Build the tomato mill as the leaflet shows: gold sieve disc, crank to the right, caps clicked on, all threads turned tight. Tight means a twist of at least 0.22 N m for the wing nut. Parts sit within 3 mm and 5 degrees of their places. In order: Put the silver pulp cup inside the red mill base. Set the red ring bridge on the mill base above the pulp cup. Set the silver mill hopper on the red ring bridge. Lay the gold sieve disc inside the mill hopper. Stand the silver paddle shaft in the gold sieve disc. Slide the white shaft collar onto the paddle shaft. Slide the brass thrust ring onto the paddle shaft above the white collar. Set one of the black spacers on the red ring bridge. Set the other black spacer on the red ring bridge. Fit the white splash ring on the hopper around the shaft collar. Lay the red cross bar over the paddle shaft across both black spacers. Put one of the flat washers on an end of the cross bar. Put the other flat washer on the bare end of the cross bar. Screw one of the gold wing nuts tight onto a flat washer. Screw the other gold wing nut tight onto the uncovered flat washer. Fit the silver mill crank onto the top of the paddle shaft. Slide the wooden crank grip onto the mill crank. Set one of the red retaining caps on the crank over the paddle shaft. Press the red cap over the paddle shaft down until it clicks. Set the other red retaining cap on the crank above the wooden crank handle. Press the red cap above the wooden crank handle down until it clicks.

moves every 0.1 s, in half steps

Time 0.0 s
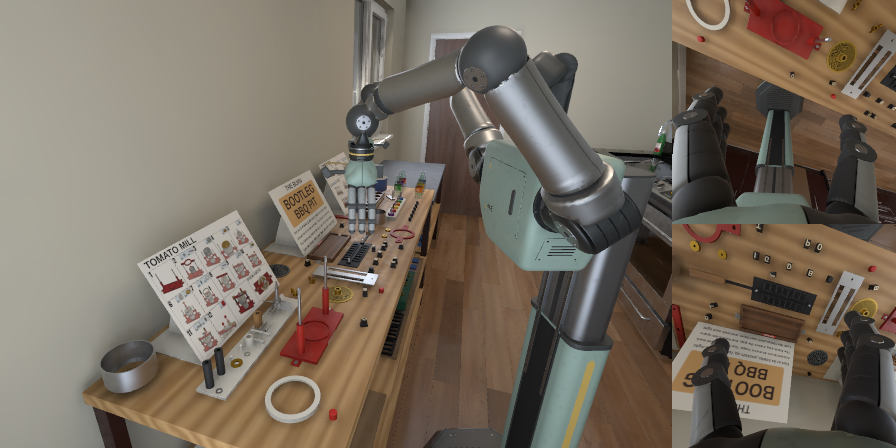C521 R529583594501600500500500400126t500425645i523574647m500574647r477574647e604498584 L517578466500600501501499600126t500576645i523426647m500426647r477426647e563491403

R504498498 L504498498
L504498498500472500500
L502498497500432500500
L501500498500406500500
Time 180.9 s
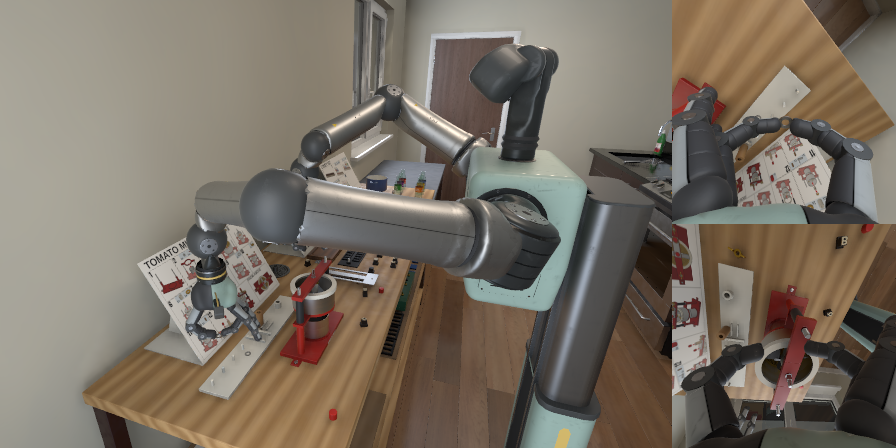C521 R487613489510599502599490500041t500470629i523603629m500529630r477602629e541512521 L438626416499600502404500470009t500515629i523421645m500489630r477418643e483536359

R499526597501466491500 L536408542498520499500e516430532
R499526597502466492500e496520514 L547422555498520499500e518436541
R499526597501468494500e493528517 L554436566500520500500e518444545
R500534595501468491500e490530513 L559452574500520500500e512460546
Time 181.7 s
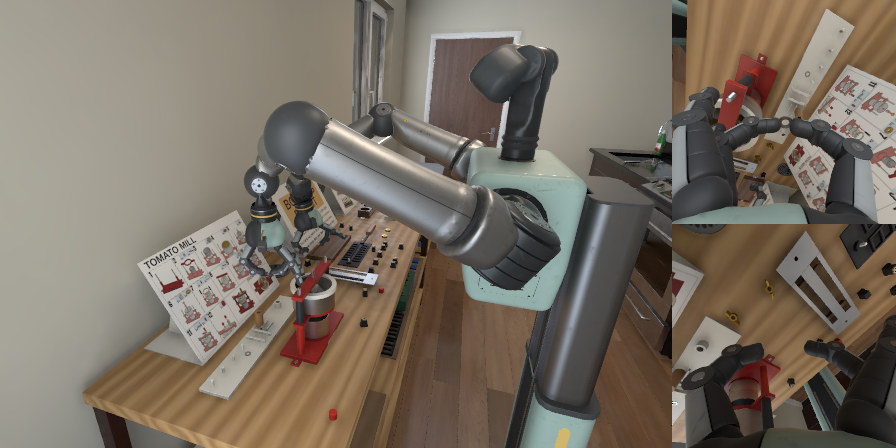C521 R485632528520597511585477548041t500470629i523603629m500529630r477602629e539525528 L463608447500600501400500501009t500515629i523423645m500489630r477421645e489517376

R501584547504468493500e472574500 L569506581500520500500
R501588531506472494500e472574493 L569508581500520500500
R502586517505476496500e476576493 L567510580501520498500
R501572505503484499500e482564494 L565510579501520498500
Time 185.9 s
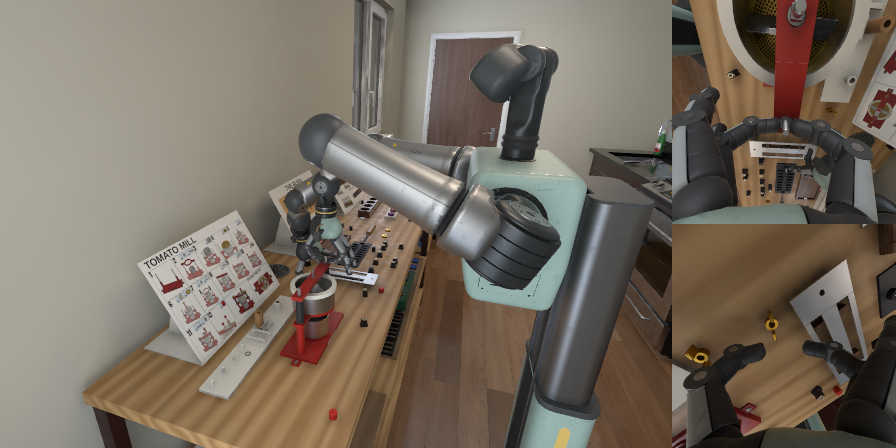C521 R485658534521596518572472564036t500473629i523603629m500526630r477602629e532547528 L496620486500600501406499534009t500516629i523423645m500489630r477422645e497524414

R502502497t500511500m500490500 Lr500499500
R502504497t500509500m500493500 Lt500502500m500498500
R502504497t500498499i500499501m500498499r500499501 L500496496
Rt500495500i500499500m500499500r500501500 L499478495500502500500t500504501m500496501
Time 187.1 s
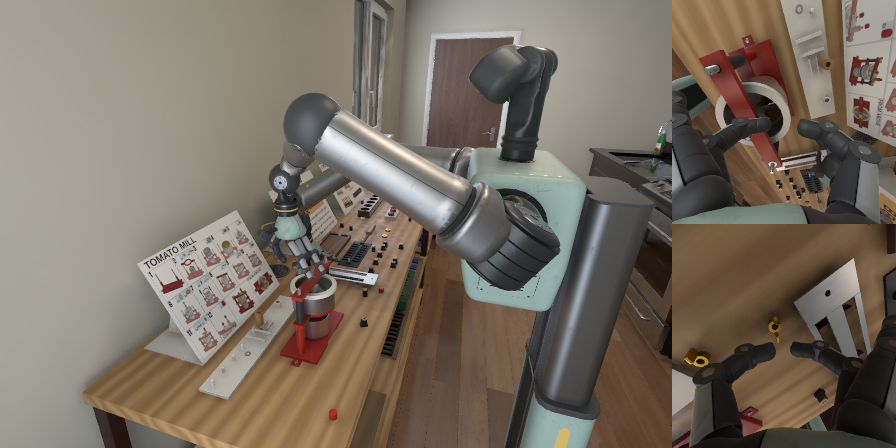C521 R485660534521596518572472564014t500482628i523602630m500514630r477601631e532550528 L469611463501600501428500569027t500523628i523398630m500479630r477401632e494515395

Rt500500501i500501499m500501501r500501499 L427500430500532500500i500499499r500496496
Rt500501501r500502498 L427514430500534500500r500496496
L431528435500534500500e478528474
Rt500501500i500502498 L441548443500534500500r500496496e469552478
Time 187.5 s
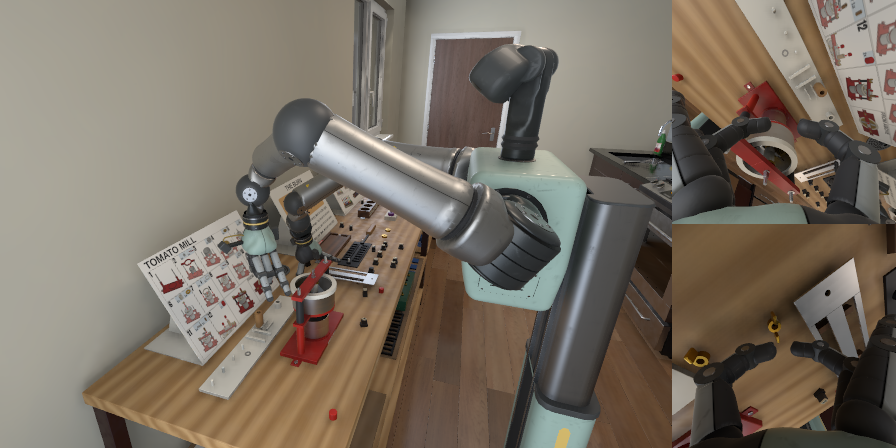C521 R485660534521596518572472564014t500483629i523600631m500515630r477601631e532549528 L453616449501600501448500585027t500523629i523398629m500479630r477401632e490516387

Ri500503497 L448568449500534500500r500496496e467566481
L464584463499534502500e472570493
L477592475499534502500e476572502
L489596487500534500500e479576509
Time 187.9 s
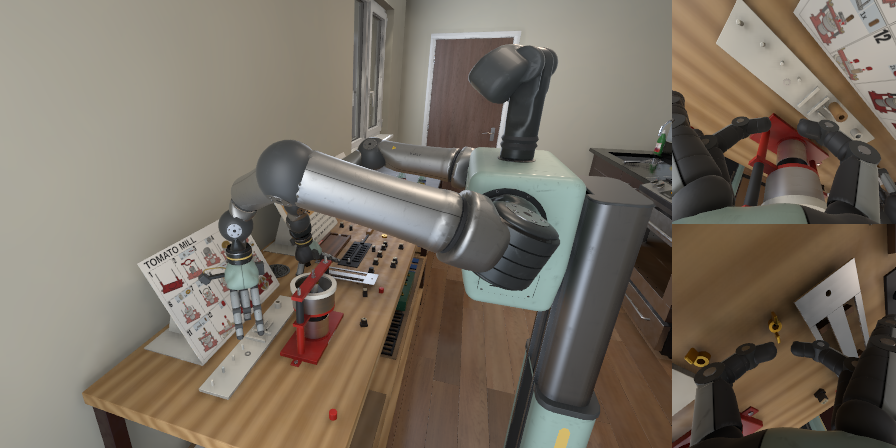C521 R484660533521596518572472564014t500483629i523601631m500515631r477601631e532549528 L445635442501600500471500596027t500523629i523398629m500479630r477400632e484531384

L497596494502530501500e483574513
L501594498501518503500e487576511
L503586499
L504566498500502500500
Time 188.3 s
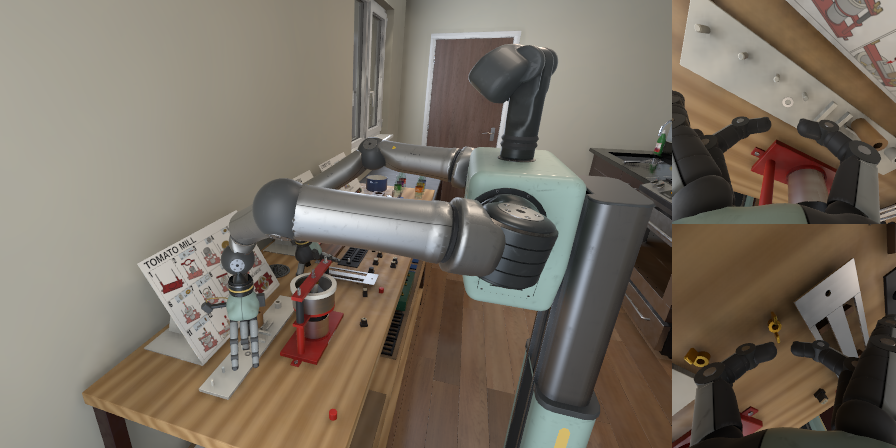C521 R484660534521596518572472564014t500483629i523601631m500515631r477601631e532549528 L445655442501600500482500598027t500523629i523398629m500479630r477401632e481546385

L503542499
L503520499
hold
hold
hold
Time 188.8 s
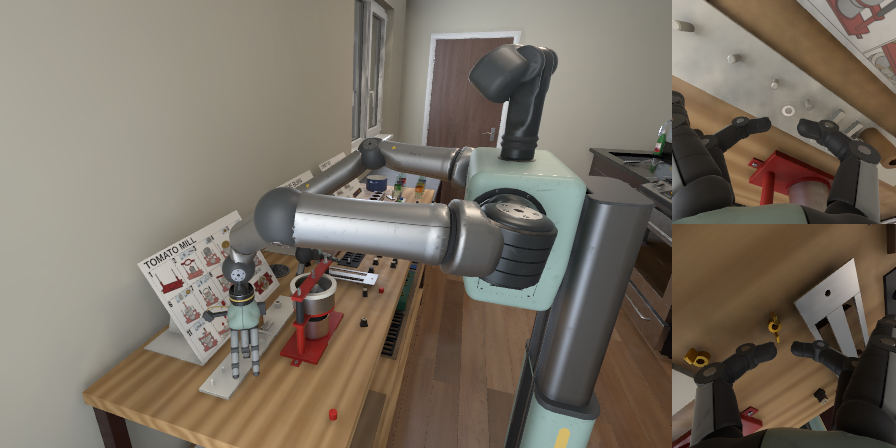C521 R485660534521596518572472564014t500483629i523601631m500515631r477601631e532549528 L445659442501600500483500599027t500523629i523398629m500479630r477401632e481550387

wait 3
L503498499
hold
hold
L500502500501512503500
L499508502501524503500
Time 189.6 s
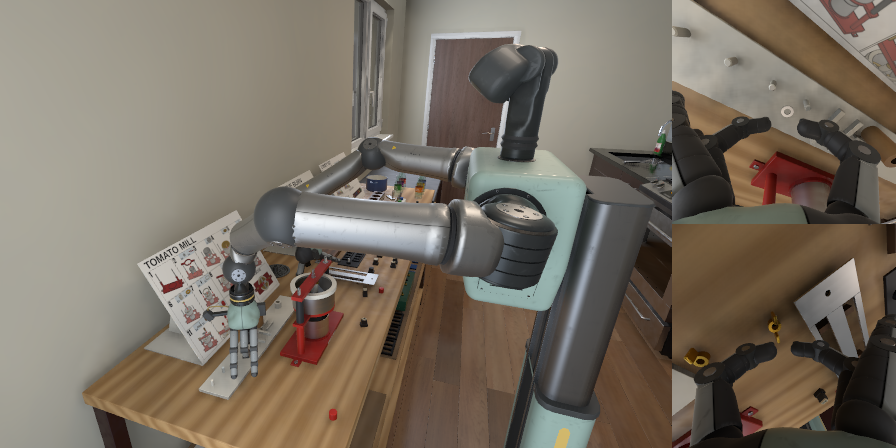C521 R485660534521596518572472564014t500483629i523601631m500515631r477601631e532549528 L445660442500600501489499599027t500523629i523398629m500479630r477401632e481550387

L499510502502528501500e498520503
L500512500502524501500
L499516497502516501500
L501520498
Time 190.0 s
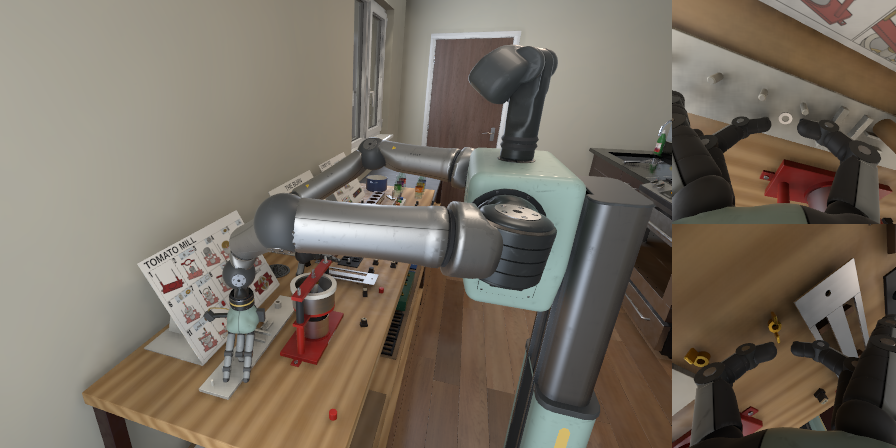C521 R484660533521596518572472564014t500483629i523601631m500515631r477601631e532550528 L444664442500600502505498600027t500523629i523398629m500479630r477401632e481552387

L503514499
hold
L503498499
hold
Lt500498501m500501501r500497497
Lt500495500m500504500
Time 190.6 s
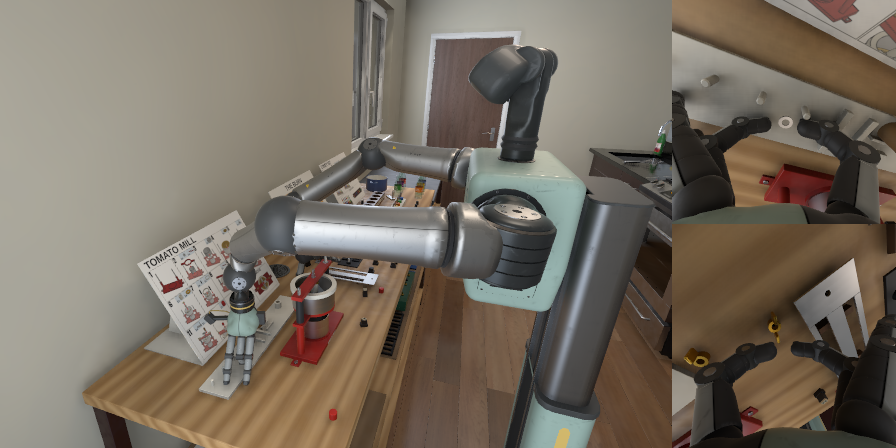C521 R485660534521596518572472564014t500483629i523601631m500515631r477601631e532550528 L444665442500600502504498600026t500523629i523398629m500479630r477401632e481554387

hold
Lt500496500m500505500
Lt500497500m500504500
Lt500497500m500504500
